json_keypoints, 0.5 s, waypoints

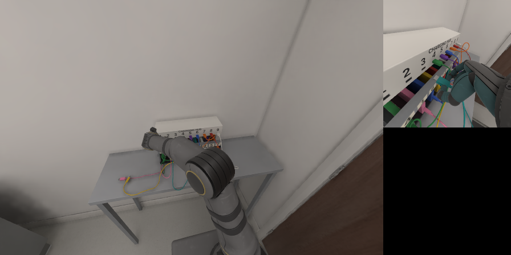R 552 124 1038, 51 4 -86, 7 -100 0, 5, tips 15 26 91, 15 49 92, 6 37 53. Base. Camera 25 141 1542, 79 -17 -59, -21 -98 0
{"arm": {"points": [490.4, 119.6, 1140.7, 551.1, 136.9, 1037.8, 552.9, 111.6, 1037.8], "thumb": [15.0, 25.5, 90.8], "index": [15.1, 49.5, 92.0], "middle": [5.5, 37.4, 52.6]}, "base": [0.0, 0.0, 0.000]}

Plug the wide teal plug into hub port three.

{"arm": {"points": [519.1, 110.6, 1129.9, 581.9, 121.8, 1027.8, 582.2, 101.8, 1027.8], "thumb": [16.5, 35.6, 86.6], "index": [17.1, 39.5, 85.9], "middle": [5.5, 37.5, 52.5]}, "base": [0.1, -0.1, 0.000]}
